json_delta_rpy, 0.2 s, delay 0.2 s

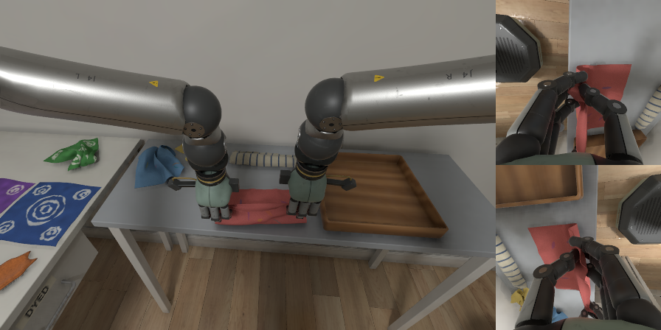R 527 -84 85, 15 1 -99, -99 0 -15, 0, tips 0 -4 144, 23 -4 143, 0 10 151, -23 -1 144. L 509 110 71, 15 -1 -99, 99 0 15, 0, tips 0 9 145, 23 4 144, 0 -8 149, -23 6 144. Base. Camera 138 8 551, 75 7 -65, 9 -100 0

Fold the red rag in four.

{"right": {"position": {"x": 20.1, "y": -0.6, "z": -11.7}, "rotation": {"roll": 0.0, "pitch": 5.7, "yaw": -0.5}}, "left": {"position": {"x": 17.5, "y": 0.0, "z": -9.8}, "rotation": {"roll": 0.5, "pitch": 5.3, "yaw": -0.1}}}
